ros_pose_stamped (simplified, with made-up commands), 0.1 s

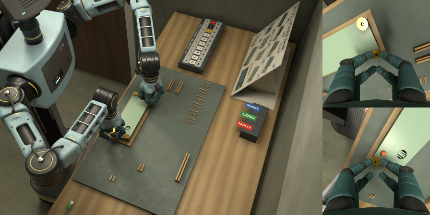R 353 -128 65, 0 0 -100, 91 41 0, 16, tips 18 -16 131, 19 16 131, -19 15 131, -19 -15 131. L 453 75 63, 1 0 -100, 54 84 0, 13, tips 19 15 131, 19 -14 131, -19 -6 128, -19 6 128. Base. Camera 716 -782 1199, -15 58 -80, 97 25 0
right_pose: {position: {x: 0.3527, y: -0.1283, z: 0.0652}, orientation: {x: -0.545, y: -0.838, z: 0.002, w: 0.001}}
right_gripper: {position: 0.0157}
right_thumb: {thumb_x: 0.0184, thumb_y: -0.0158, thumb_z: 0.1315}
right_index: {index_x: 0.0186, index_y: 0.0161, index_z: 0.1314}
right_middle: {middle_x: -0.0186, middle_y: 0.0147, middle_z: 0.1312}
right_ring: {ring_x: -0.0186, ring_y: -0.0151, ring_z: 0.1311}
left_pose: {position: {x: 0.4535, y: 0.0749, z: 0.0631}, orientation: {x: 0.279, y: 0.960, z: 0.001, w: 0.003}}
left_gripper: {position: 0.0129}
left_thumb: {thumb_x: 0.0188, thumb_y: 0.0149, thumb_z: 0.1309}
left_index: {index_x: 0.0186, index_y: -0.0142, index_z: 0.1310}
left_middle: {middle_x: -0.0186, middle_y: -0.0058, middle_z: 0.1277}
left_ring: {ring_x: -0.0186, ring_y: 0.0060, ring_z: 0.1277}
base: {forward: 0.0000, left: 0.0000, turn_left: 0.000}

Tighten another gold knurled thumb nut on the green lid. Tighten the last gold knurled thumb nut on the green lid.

right_pose: {position: {x: 0.3415, y: -0.1297, z: 0.0647}, orientation: {x: -0.772, y: -0.636, z: 0.002, w: 0.002}}
right_gripper: {position: 0.0010}
right_thumb: {thumb_x: 0.0184, thumb_y: -0.0130, thumb_z: 0.1304}
right_index: {index_x: 0.0186, index_y: 0.0133, index_z: 0.1305}
right_middle: {middle_x: -0.0186, middle_y: 0.0149, middle_z: 0.1312}
right_ring: {ring_x: -0.0186, ring_y: -0.0150, ring_z: 0.1312}
left_pose: {position: {x: 0.4448, y: 0.0668, z: 0.0627}, orientation: {x: 0.554, y: 0.832, z: -0.003, w: -0.001}}
left_gripper: {position: 0.0006}
left_thumb: {thumb_x: 0.0187, thumb_y: 0.0024, thumb_z: 0.1260}
left_index: {index_x: 0.0186, index_y: 0.0047, index_z: 0.1230}
left_middle: {middle_x: -0.0186, middle_y: 0.0018, middle_z: 0.1239}
left_ring: {ring_x: -0.0186, ring_y: -0.0016, ring_z: 0.1238}
